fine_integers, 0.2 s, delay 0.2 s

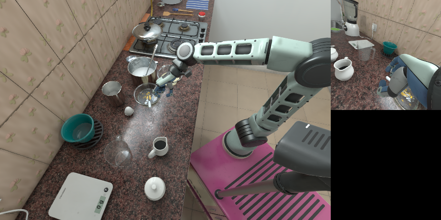R 587 295 185, -36 26 -90, 40 91 10, 15, tips 14 20 90, 15 58 92, 5 37 62, -8 34 55, -18 33 50. Camera 219 500 742, 46 -27 -85, -52 -86 -1
58735,29535,18459,-5182,-26599,-2647,1522,1428,1971,9037,1461,5848,9205,530,3658,6220,-850,3425,5506,-1803,3274,5023

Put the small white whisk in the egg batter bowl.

54584,27808,21693,-5182,-26589,-2649,1543,1436,1935,9034,1462,5853,9201,531,3659,6231,-852,3424,5505,-1796,3280,5028
